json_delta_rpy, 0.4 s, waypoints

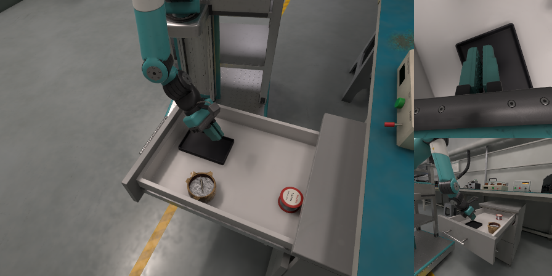R 651 104 66, 26 61 -75, 92 -39 0, 5. Camera 1120 208 673, -59 -17 -79, -20 98 -6

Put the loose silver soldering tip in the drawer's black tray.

{"arm": {"position": {"x": 2.2, "y": -30.2, "z": -8.0}, "rotation": {"roll": 0.1, "pitch": 0.0, "yaw": -2.4}, "grip": 0.00}}
